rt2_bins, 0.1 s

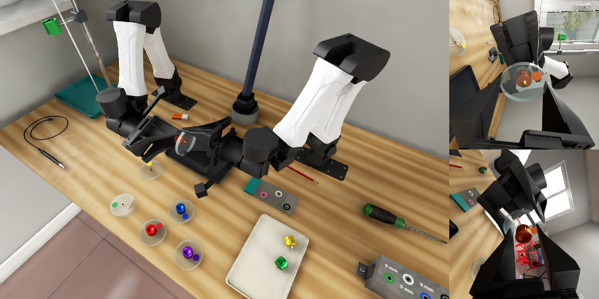R 337 -5 193, 1 100 1, 25 -1 97, 40. L 344 20 190, -2 -100 -2, -23 -1 97, 69. Camera 618 311 634, -53 -35 -77, -54 84 -1

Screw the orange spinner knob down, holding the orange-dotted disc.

0 128 128 128 128 90 128 119 129 128 127 129 166 129 56
